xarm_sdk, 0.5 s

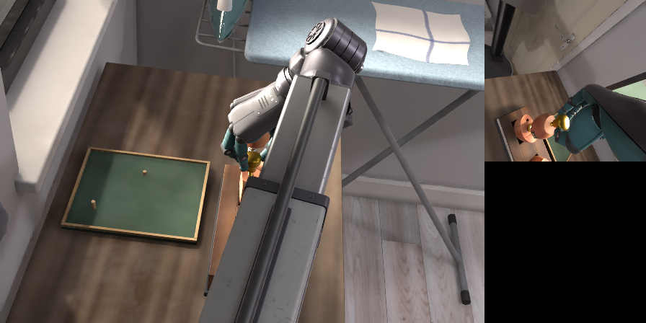R 651 24 284, 19 2 -98, -48 87 -7, 22, tips 15 28 121, 24 64 123, 6 65 123, -8 29 65, -16 31 56. Base. Camera -167 -30 1053, 72 6 -69, 17 -98 9
arm.set_servo_cartesian([650.6, 23.7, 284.0, -175.7, 10.0, -150.5])
arm.set_gripper_position(198)
arm.move_thumb(15.3, 27.9, 121.5)
arm.move_index(24.5, 64.2, 123.0)
arm.move_middle(6.2, 65.0, 122.7)
arm.move_ring(-8.2, 28.5, 65.1)
arm.move_little(-16.4, 30.7, 56.0)
base.move(0.0, 0.0, 0.0)

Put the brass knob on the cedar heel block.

arm.set_servo_cartesian([649.9, 24.0, 274.8, -175.7, 9.9, -150.4])
arm.set_gripper_position(64)
arm.move_thumb(16.9, 44.7, 115.7)
arm.move_index(22.8, 54.7, 120.8)
arm.move_middle(5.6, 56.2, 119.5)
arm.move_ring(-8.4, 28.9, 64.3)
arm.move_little(-15.8, 30.8, 57.6)
